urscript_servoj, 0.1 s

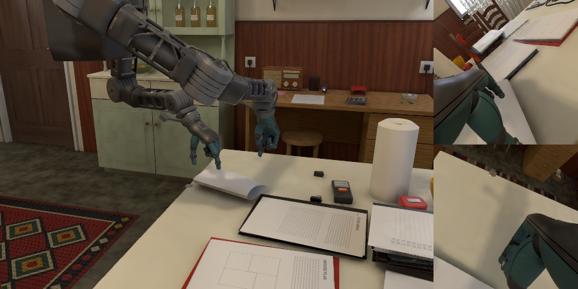R joints 55 4 -84 66 52 -65 14, 487 78 94, -23 -31 -92, 58 71 -39, 0, tips 21 44 80, 17 47 124, 6 44 74, -10 40 66. L joints -16 19 -44 120 -7 -55 13, 300 -9 93, 6 -4 -100, -80 60 -7, 57, tips 15 3 124, 15 -96 125, 6 -44 74, -10 -40 66. Torso joints 471. Base. Camera 323 -1153 539, 1 95 -32, 100 -1 -1
servoj([0.9548, 0.0705, -1.4683, 1.1567, 0.9035, -1.1406, 0.2400]) # right
rq_move(255) # right
set_thumb([0.021, 0.044, 0.080]) # right
set_index([0.017, 0.047, 0.124]) # right
set_middle([0.006, 0.044, 0.074]) # right
set_ring([-0.010, 0.040, 0.066]) # right
servoj([-0.2824, 0.3261, -0.7692, 2.0944, -0.1217, -0.9617, 0.2217]) # left
rq_move(102) # left
set_thumb([0.015, 0.003, 0.124]) # left
set_index([0.015, -0.096, 0.125]) # left
set_middle([0.006, -0.044, 0.074]) # left
set_ring([-0.010, -0.040, 0.066]) # left
set_torso([0.471])
set_base([0.000, 0.000, 0.0000])

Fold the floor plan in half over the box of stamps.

servoj([0.9553, 0.2392, -1.4212, 1.3778, 0.8680, -1.0695, 0.2713]) # right
set_thumb([0.021, 0.043, 0.081]) # right
set_index([0.017, 0.048, 0.125]) # right
servoj([-0.2279, 0.2571, -0.7834, 2.0124, -0.1224, -1.0335, 0.2119]) # left
rq_move(101) # left
set_thumb([0.015, 0.002, 0.125]) # left
set_index([0.016, -0.097, 0.125]) # left
set_middle([0.006, -0.044, 0.075]) # left
